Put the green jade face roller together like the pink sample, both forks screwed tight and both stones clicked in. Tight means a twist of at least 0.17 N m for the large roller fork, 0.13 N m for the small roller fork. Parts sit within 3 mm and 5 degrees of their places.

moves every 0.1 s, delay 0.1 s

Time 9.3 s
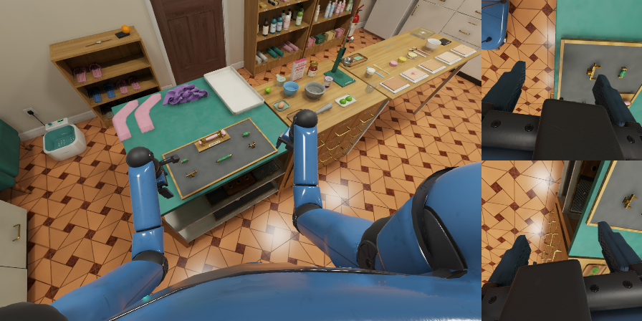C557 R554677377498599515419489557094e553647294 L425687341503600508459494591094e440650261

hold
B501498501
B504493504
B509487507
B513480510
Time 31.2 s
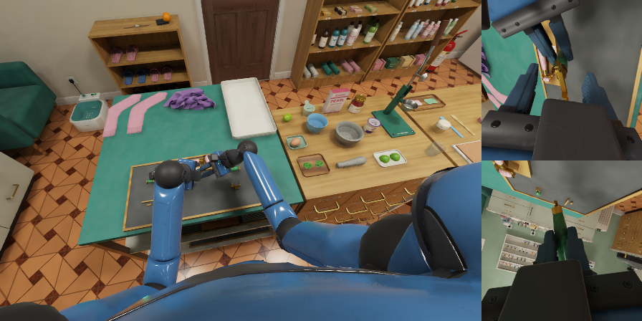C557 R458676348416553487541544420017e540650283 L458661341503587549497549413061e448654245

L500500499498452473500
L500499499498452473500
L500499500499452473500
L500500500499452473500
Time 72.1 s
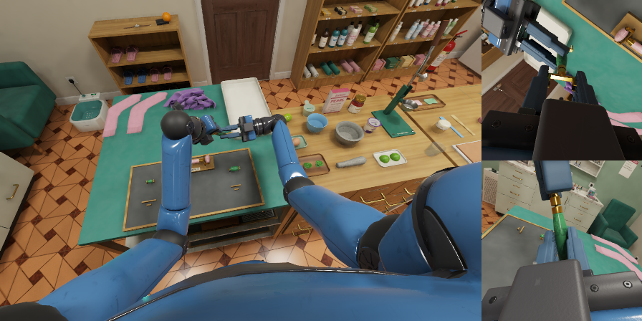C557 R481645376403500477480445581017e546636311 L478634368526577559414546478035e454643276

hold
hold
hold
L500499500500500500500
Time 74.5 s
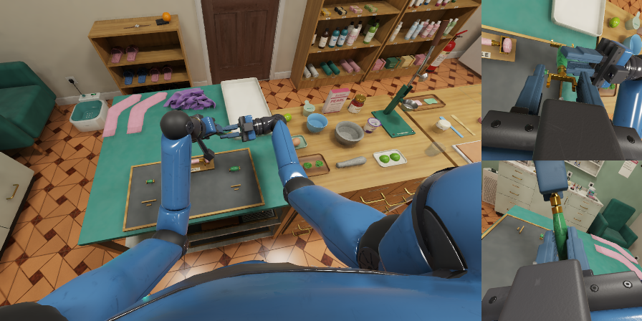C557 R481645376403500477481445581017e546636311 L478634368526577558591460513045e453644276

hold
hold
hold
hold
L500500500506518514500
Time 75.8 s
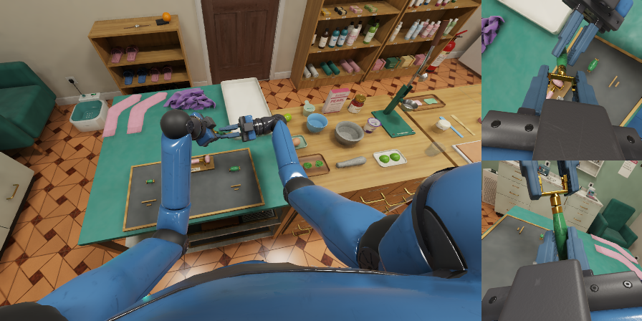C557 R481645376403500477481445581017e546636311 L478634368526577558547543423035e453643276

L500500499514542532500
L500500499514542532500
L501500499514543532500
L501500500514543532500
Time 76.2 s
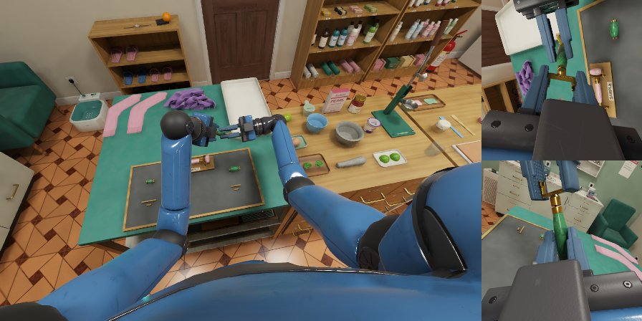C557 R481645376403500477480445581017e546636311 L478634368526577559478564426035e453643276

L501500499513541531500
L500500499510532524500
L500500499507521515510
L500500499503511508500
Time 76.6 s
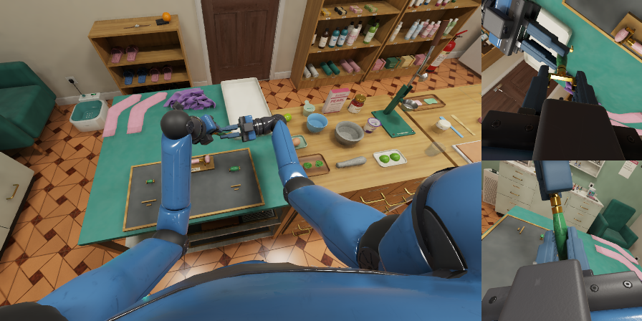C557 R481645376403500476480445581017e546636311 L478634368526577558414546478035e453643276

hold
hold
L500500500499497497500
L500500500494482486500
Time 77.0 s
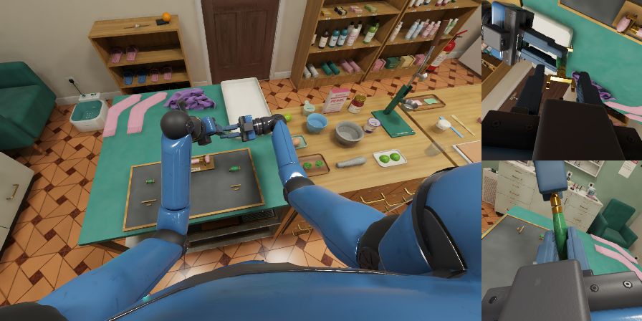C557 R481645376403500477481445581017e546636311 L478634368526577558409540488045e453643276

L500499500488465474500
L500499499486459469500
L500500499486458468500
L500500500485458468500
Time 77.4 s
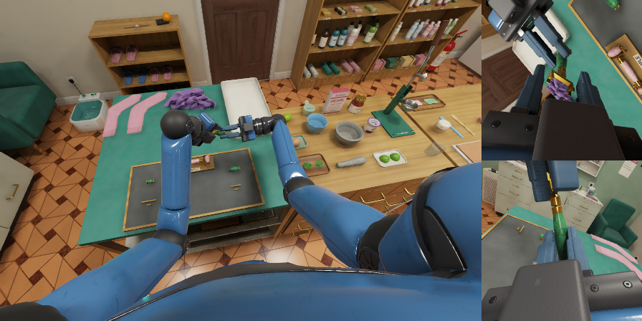C557 R481645376403500477481445581017e546636311 L478634368526577558434558453045e453643276

L500499500485458468500
L500499500485457468500
L500500499485457468500
L500500499486458468500
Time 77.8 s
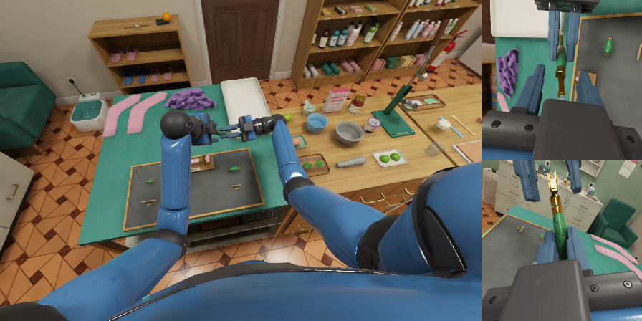C557 R481645376403500477481445581017e546636311 L478634368526577558519555419045e453643276

L500499500486458468500
L500499500485458468500
L500500499485458468500
L500500500485457468500
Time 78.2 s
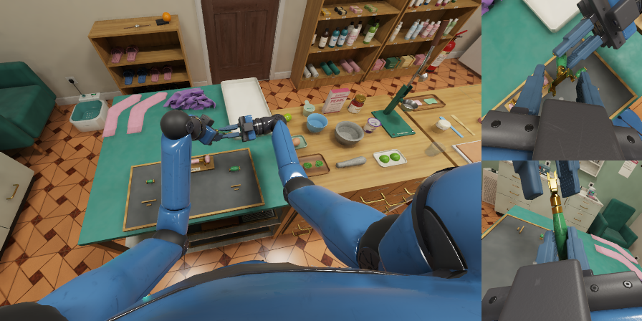C557 R481645376403500477481445581017e546636311 L478634368526577558578519440045e453643276

L500499500486459469500
L500499499490469476500
L500500499493479484479
L500500500496490492500
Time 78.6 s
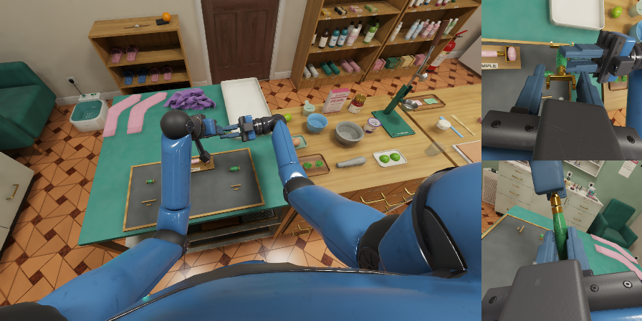C557 R481645376403500477481445581017e546636311 L478634368526577558595469498045e453643276

L500499500499497498500
hold
hold
hold
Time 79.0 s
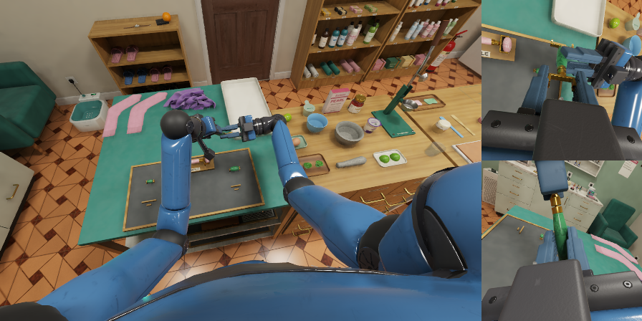C557 R481645376403500477481445581017e546636311 L478634368526577558591460513036e453643276

hold
hold
L500500499506518514500
L500500499512537527500
L500500500514542531500
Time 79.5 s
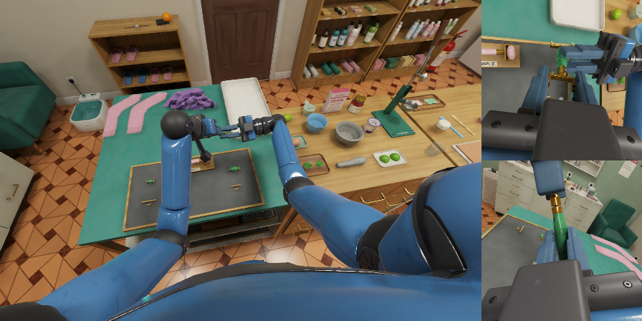C557 R481645376403500477480445581017e546636311 L478634368526577558596473492035e453643276

L500500500515542532500
L501500499515542532500
L501500499514543532500
L500499499514543532500
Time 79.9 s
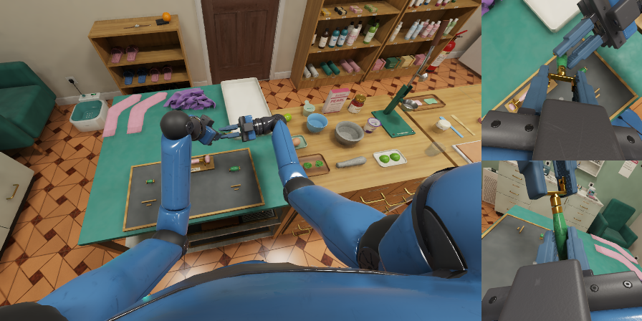C557 R481645376403500477480445581017e546636311 L478634368526577558571526435035e453644276

L500500499515543532500
L500500499515543532500
L501500499514542532500
L501500500514542532500
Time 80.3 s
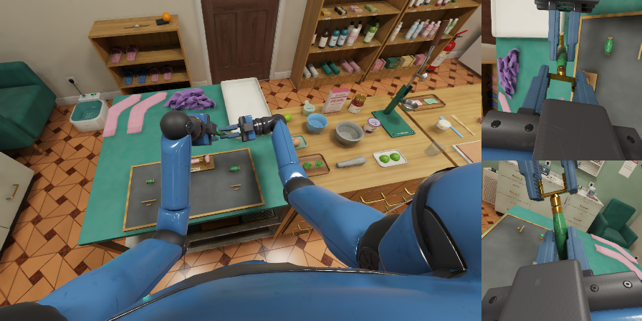C557 R481645376403501477480445581017e546636311 L478634368526577559497561421035e453644276

L501500500514543532500
L500500499514543532500
L500500499514541531500
L500500499511532524500
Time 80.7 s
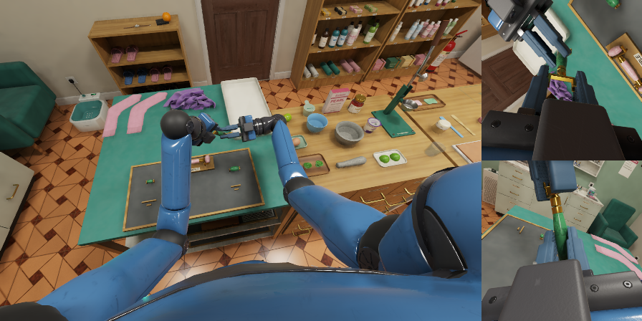C557 R481645376403500477480445581017e546636311 L478634368526577558426555460035e453643276

L500500499507521516510
L500500499503510508500
hold
L500499500500501500500
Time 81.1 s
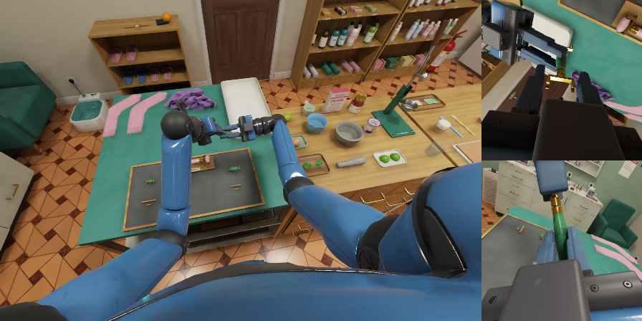C557 R481645376403500477481445581017e546636311 L478635368526577558409540487045e453643276

L500499500499497497500
L500499500494482486500
L500500500488466474500
L500500500486459469500
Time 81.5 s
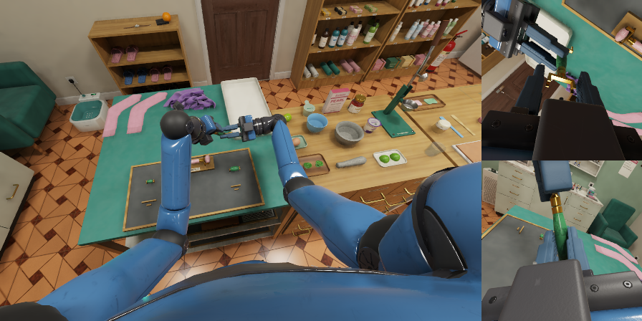C557 R481645376403500477481445581017e546636311 L478634368526577558420551468045e453643276

L500499499486457468500
L500499499485457468500
L500500500485458468500
L500500500485458468500
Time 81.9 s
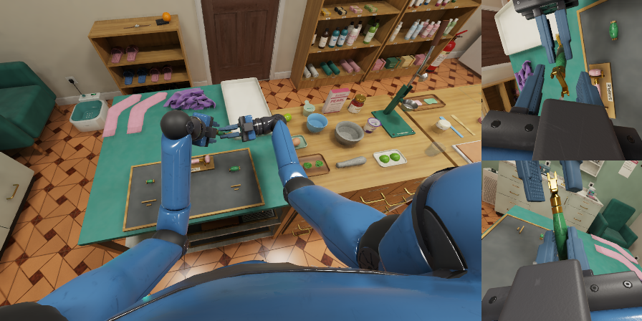C557 R481645376403500477481445581017e546636311 L478634368526577558488562423045e453644276

L500499499485457468500
L500499499486457468500
L500500500486458468500
L500500500485458468500
